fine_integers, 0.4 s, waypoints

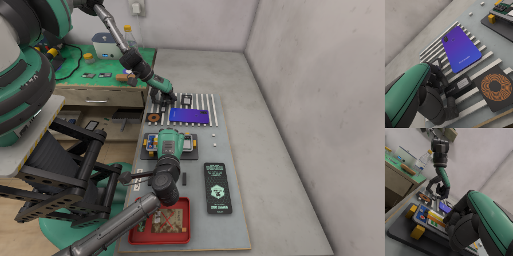R 410 32 51, -1 64 -77, 1 77 64, 0, tips 21 44 80, 17 48 125, 6 44 74, -10 40 66, -22 39 60. L 381 247 20, 0 0 -100, -100 0 0, 13, tips 18 -27 107, 18 -66 108, 6 -43 74, -9 -40 65, -21 -39 60. Base. Camera 457 -335 538, 6 65 -75, 100 -2 6
41012,3216,5097,-50,-29443,-10728,0,2103,4410,8022,1710,4832,12469,601,4351,7417,-1013,3987,6631,-2235,3889,5963,38118,24727,2045,-22169,22174,-12,1299,1762,-2684,10677,1772,-6640,10818,605,-4326,7415,-948,-4011,6541,-2131,-3870,5951,0,0,0

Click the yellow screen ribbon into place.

40979,3298,3861,-70,-29452,-10629,0,2166,4434,8052,1765,4834,12442,633,4343,7403,-1018,4002,6645,-2224,3866,5981,38170,24718,1935,-22167,22176,-5,1319,1755,-2665,10679,1770,-6653,10824,613,-4359,7391,-940,-3983,6466,-2115,-3868,5957,7,13,3
